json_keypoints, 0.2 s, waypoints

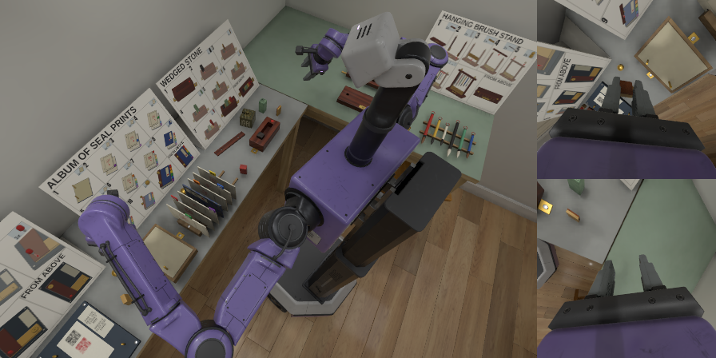R 459 -340 172, 46 -11 -88, 73 -52 44, 44. L 365 553 181, 19 19 -96, -70 -66 -27, 24. Base. Camera -43 462 949, 31 -39 -87, -72 -69 5
{"right": {"points": [404.3, -326.6, 277.8, 435.8, -323.1, 157.7, 482.6, -356.3, 186.0]}, "left": {"points": [342.8, 529.7, 296.4, 349.7, 538.1, 174.9, 380.5, 567.2, 186.6]}, "base": [0.0, 0.0, 0.000]}

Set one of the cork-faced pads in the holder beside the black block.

{"right": {"points": [404.3, -326.8, 277.8, 435.8, -323.1, 157.7, 482.6, -356.3, 186.0]}, "left": {"points": [338.9, 455.2, 310.7, 362.4, 472.5, 193.0, 386.8, 493.2, 206.0]}}
